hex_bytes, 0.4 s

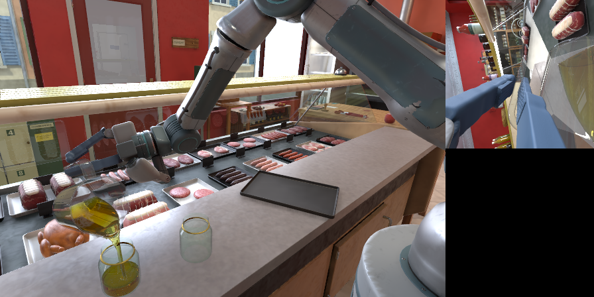R -315 233 514, -89 21 -40, 33 90 -27, 9. Camera 473, 1 33 94, 100 -2 0

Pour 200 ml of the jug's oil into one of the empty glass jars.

7D97F37EC81E8097BCFFF
